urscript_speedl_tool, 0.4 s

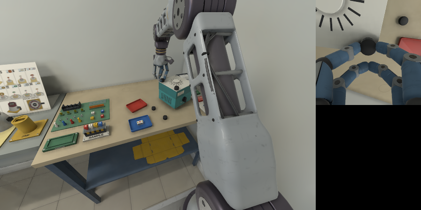R 17 332 695, 0 100 0, -65 0 -76, 21, tips 18 -18 146, 18 19 146, -18 5 143, -18 -6 143. Base. Head -19 39. Camera 503, 0 63 78, 100 0 0

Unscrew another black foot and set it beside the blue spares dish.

speedl(in_tool([0.005, 0.027, 0.001, -0.01, 0.00, -1.46]), a=5)
rq_move(242)
set_thumb([0.000, 0.000, 0.000])
set_index([0.000, 0.000, 0.000])
set_middle([0.000, 0.000, 0.000])
set_ring([0.000, 0.000, 0.000])
set_base([0.000, 0.000, 0.000])
set_head([0.00, 0.00])
